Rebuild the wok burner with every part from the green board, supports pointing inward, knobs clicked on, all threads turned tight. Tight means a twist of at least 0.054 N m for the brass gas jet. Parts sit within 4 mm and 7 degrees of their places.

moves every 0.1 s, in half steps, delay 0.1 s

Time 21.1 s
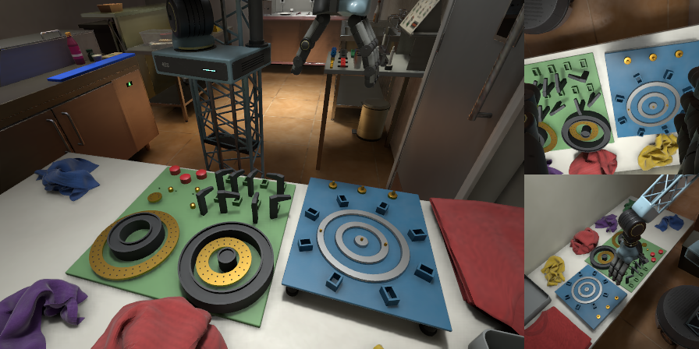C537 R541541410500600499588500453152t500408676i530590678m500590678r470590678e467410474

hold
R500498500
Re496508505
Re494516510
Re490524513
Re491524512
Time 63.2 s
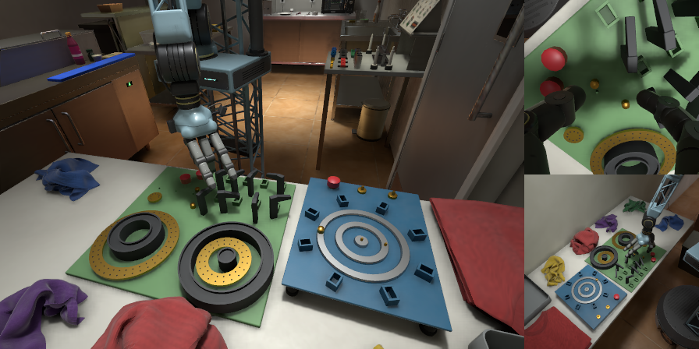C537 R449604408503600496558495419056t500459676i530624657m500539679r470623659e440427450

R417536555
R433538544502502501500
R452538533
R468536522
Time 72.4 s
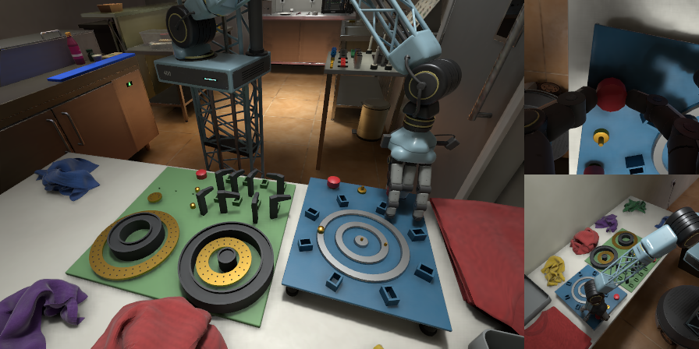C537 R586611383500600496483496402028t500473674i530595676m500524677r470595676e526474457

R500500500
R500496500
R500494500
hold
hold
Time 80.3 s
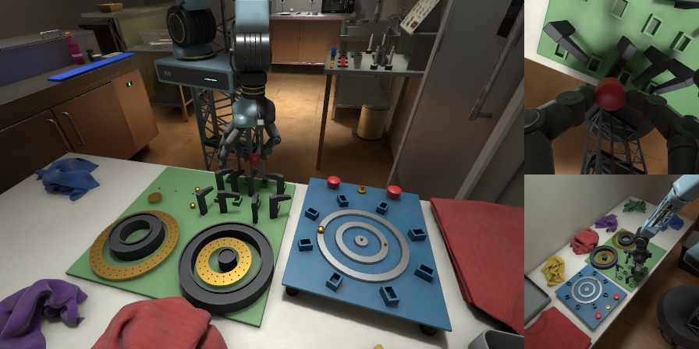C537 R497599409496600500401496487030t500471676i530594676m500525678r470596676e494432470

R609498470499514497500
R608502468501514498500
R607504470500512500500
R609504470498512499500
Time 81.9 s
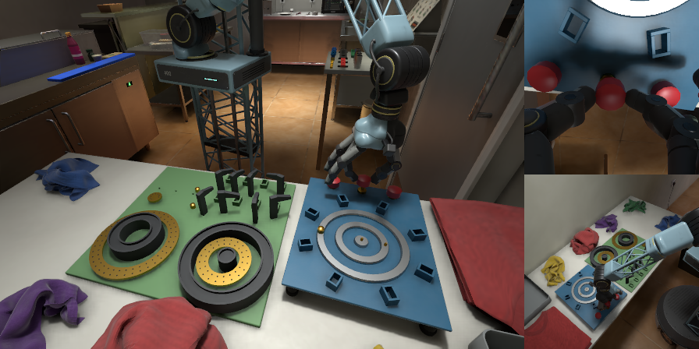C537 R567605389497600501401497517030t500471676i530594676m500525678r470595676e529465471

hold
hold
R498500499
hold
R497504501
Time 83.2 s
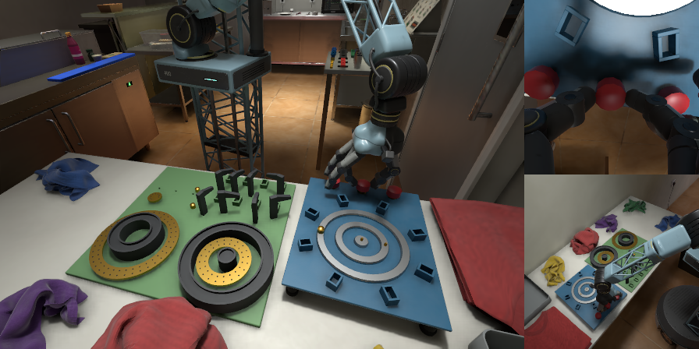C537 R567610389497600501402497518030t500471676i530594676m500525678r470595676e530467470

R500506500
R500504500
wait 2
Rt500511497i500503499m500482494r500502499
R500500500t500521492i500506497m500467485r500505498
R500504500t500533485i500505498m500452472
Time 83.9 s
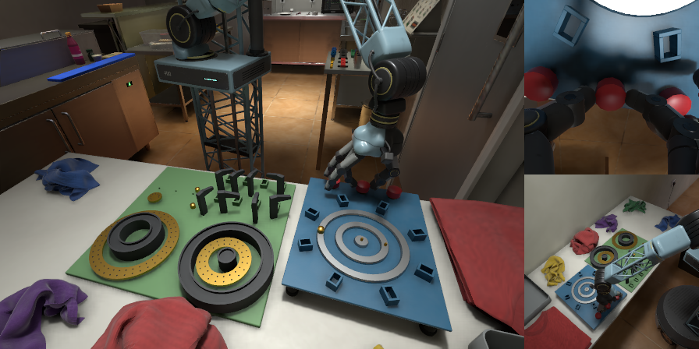C537 R567610389497600501402497518030t500471676i530596676m500524678r470596675e530468470

R499508502t500534484i500501500m500450470r500501500
R497514501i500498501r500497501
R497520501i500496502
R497526501r500497501
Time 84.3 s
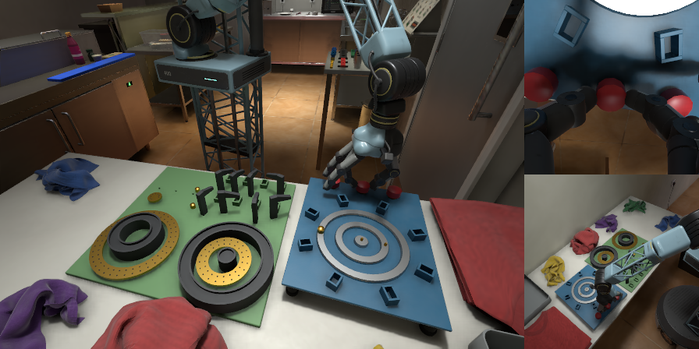C537 R567611389497600500402497518028t500473675i530598675m500524677r470598675e530468469

R497532501t500533485i500498501r500497501
R497530501
hold
hold
R497518501
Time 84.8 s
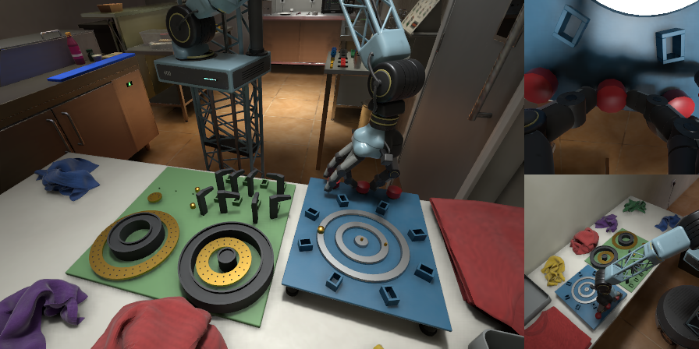C537 R567611389497600500402497518028t500473674i530596676m500524677r470597675e531469469

R497508501
R497502501
R497496501
hold
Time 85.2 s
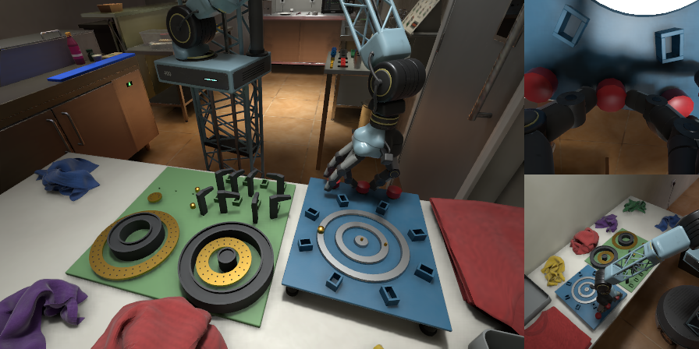C537 R567611389497600501402497518028t500472674i530596676m500524677r470597675e530468469

hold
R498496499t500526490i500499500m500461481
Rt500509498m500486496r500499500
R498494499t500499500i500501500m500499500r500501500
Ri500501500m500500499r500501500
R498494499t500500499m500500499
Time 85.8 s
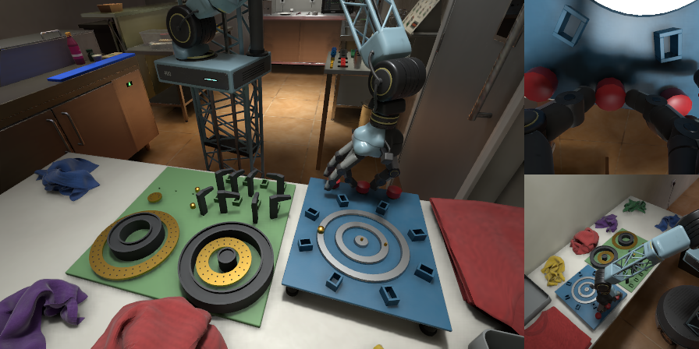C537 R567610389497600501402497518033t500469675i530596676m500525678r470597675e530468469

R500492500t500500499m500500499r500499500
R499486502t500499499m500502500
R499482502t500498499m500503500
R500476500t500498500i500507497m500504500r500507497
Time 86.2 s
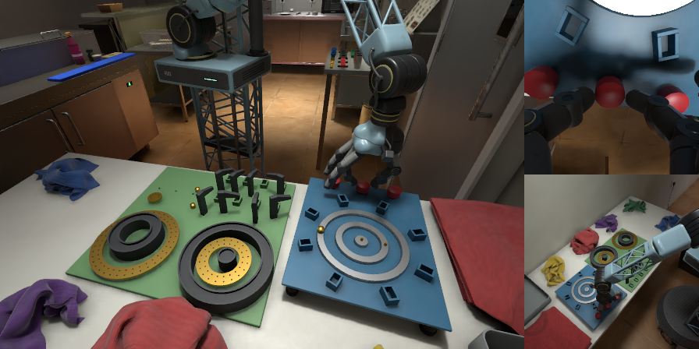C537 R567608389497600501402497518035t500469674i530596676m500527677r470596675e530466470

R500476500t500498501i500517490m500504501r500514492
Ri500520487m500503501r500517490
R497496501t500499501i500518487r500515490
Rt500499501i500513490m500502500r500511492
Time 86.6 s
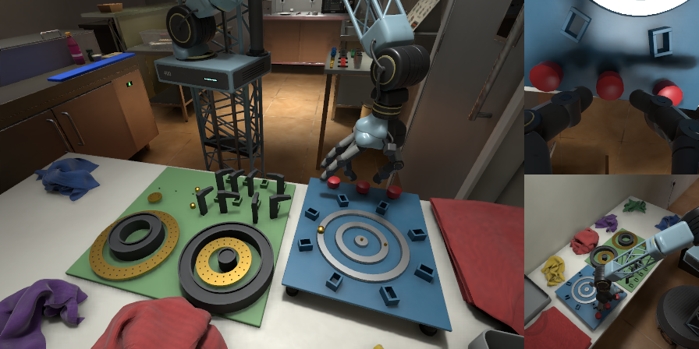C537 R567605389497600500402497518041t500467675i530616664m500531678r470613665e529465471

Ri500508494r500509494
R497498501t500501500i500505496m500498500r500508494
R486496503500502500500t500501500m500499500
R471494503500506500500t500509498i500498502m500486496r500499500
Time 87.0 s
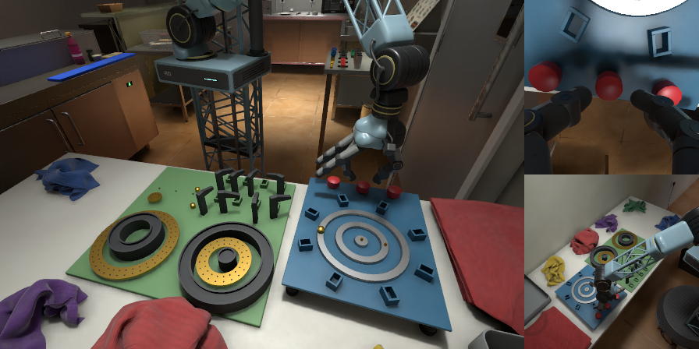C537 R566605389497600501402497518041t500466676i530624657m500530678r470622659e528464471

R444488506501510498500t500501500i500501499m500499500r500502498
R423484510501514498500t500504499i500500499m500495499
R402480513500518500500t500499501i500501499m500505502r500503497e468452509
R393480515500520500500r500505496e465450512
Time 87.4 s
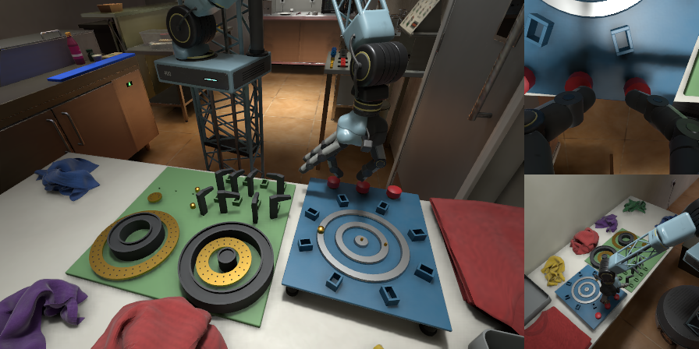C537 R551602391498600501404498527032t500470675i530624657m500525677r470620661e523456472

R390480516500520500500r500503497
R385482512500520500500
R386484515500520500500r500505496
R386486515502520501500r500503497
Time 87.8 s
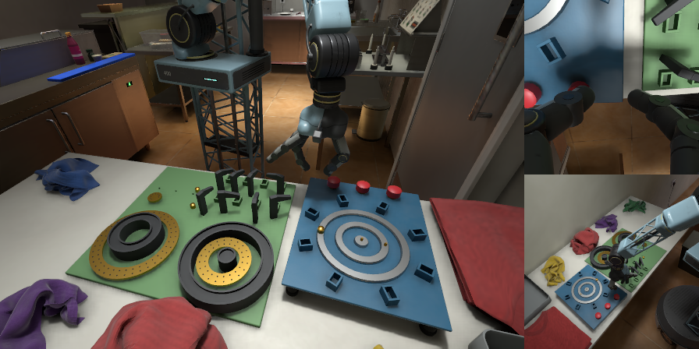C537 R528599394499600501409499541036t500469676i530625657m500528678r470619662e513445472

R386486515502520501500
R385488512499522502500r500505496
R386492515499522502500r500505496
R386494517500520500500
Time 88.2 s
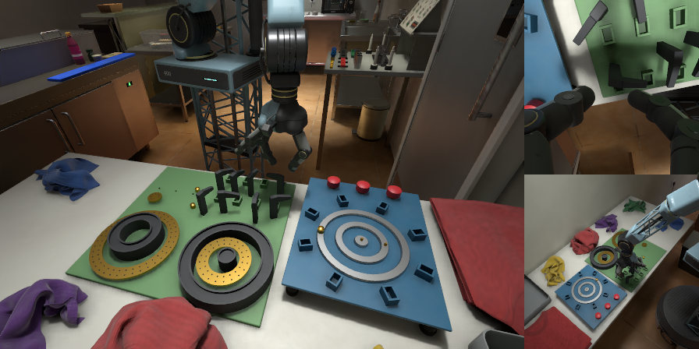C537 R505596397499600500416499554036t500469676i530624657m500529678r470621660e503438471

R386496515500520500500r500504497
R384500514500522500500
R386504515500522500500
R386508515500520500500e458490475
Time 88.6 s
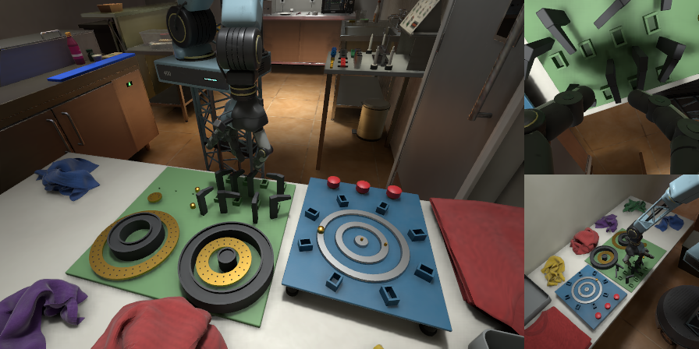C537 R482596401501600500425500566036t500469676i530624657m500529678r470624658e492433466

R386514515499520502500e461496469
R388522515501520503500e456502459
R393534513500520500500e448508447
R398546513500520500500e447516438
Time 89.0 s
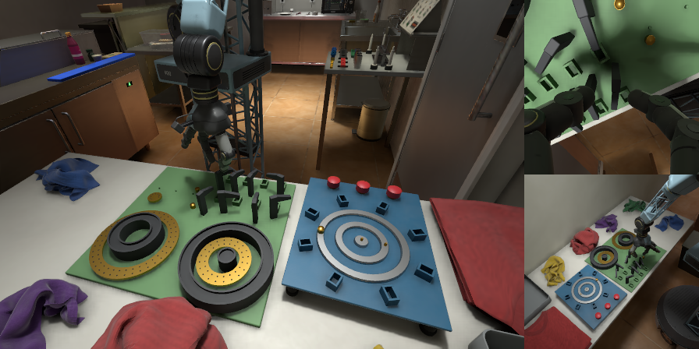C537 R459601403501600500435500576036t500469676i530624657m500529678r470624658e482432458

R418556512500516500500
R441560507500510500500
R464558505500506500500
R481548503
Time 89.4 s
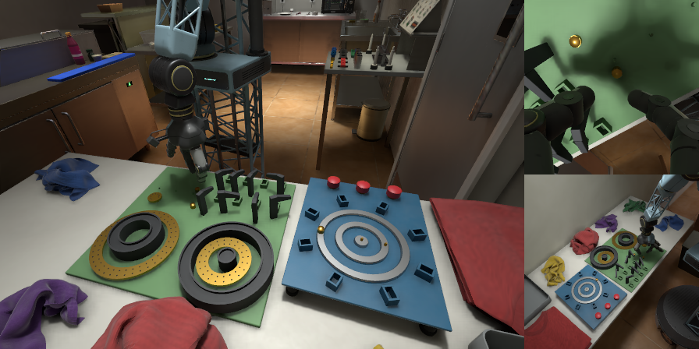C537 R446613405501600500442501581036t500469676i530624657m500529678r470624658e472438444

R493532501499502502500
R498518499
R499508502
hold
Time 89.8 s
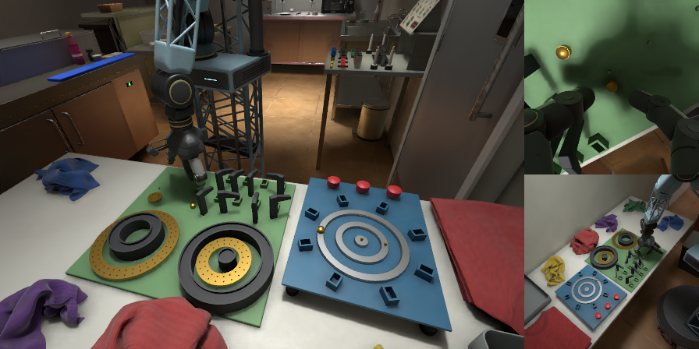C537 R445618405500600500442500582036t500469676i530624657m500529678r470624658e470441440

hold
hold
R502508501t500502500m500498500
R504516501t500505500m500495500
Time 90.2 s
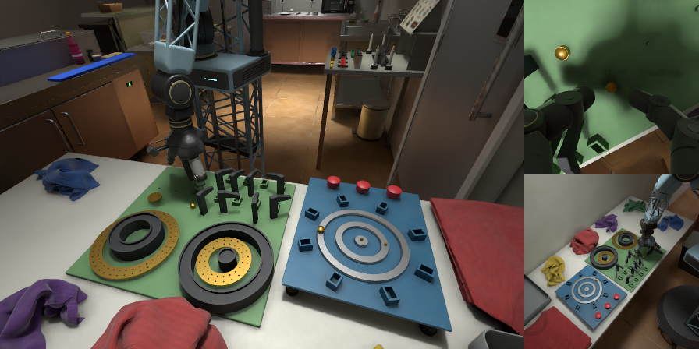C537 R445618406500600500442500582035t500469676i530624657m500528678r470624658e470441440

R504526501t500505500
R502528501t500505500m500495500
R500526500t500505500m500495500
R500518500t500505500m500495500
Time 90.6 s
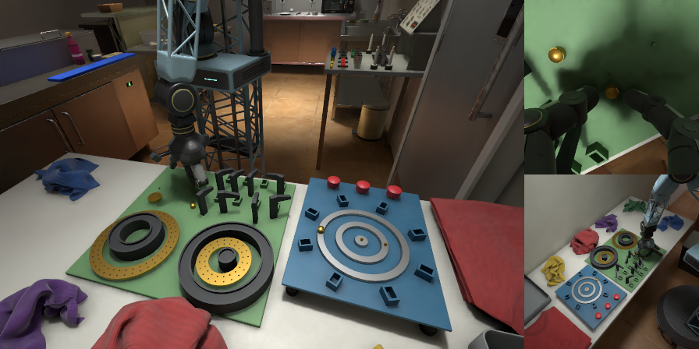C537 R445624406500600500442500582024t500475676i530624657m500522678r470624658e468445435

R499508502t500505500m500495500
Rt500504500m500495500
Rt500505500m500495500
Rt500505500m500495500
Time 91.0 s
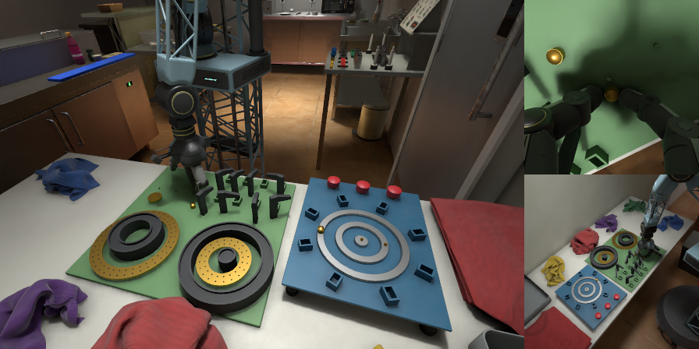C537 R445624406500600499442501582015t500479676i530624657m500517678r470624658e466445435

R499506504t500505500m500495500
R496506505t500501499m500498499
Rt500504498i500497502m500495497r500499501
Rt500507497i500493506m500491496r500495504
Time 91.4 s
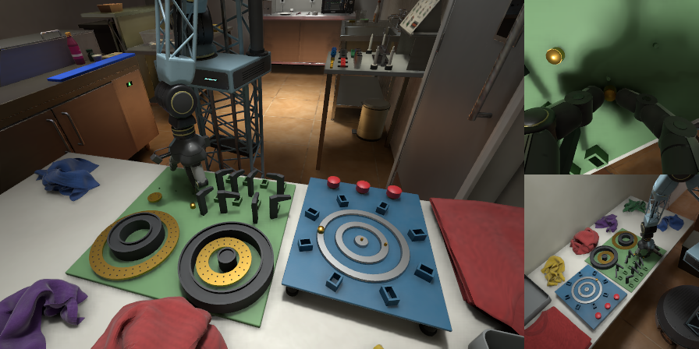C537 R445624406501600499442501582012t500479676i530624658m500514678r470624658e465444435

R499506504i500492506r500491508
R498504506i500492506
R498498506i500492506r500492506
R499486504i500492505r500492506
